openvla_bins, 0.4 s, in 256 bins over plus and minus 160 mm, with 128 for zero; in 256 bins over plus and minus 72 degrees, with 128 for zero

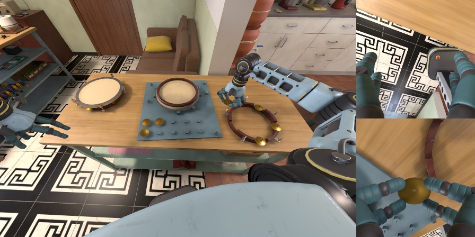R 268 -81 638, 0 58 81, 70 58 -41, 23, tips 18 -20 109, 19 18 109, -19 18 110, -19 -22 109. L -491 66 437, 0 58 81, 95 -25 18, 112, tips 19 66 131, 19 -66 131, -19 -66 131, -19 66 131. Base. Head -18 54. Camera 548, 0 -58 -82

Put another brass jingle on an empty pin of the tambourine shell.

163 131 155 128 136 138 18 128 128 128 128 128 128 128 128 128 128 128 128 128 128 128 128 128 128 255 128 128 128 128 128 128 128 128 128 128 128 128 128 128 128 128 128
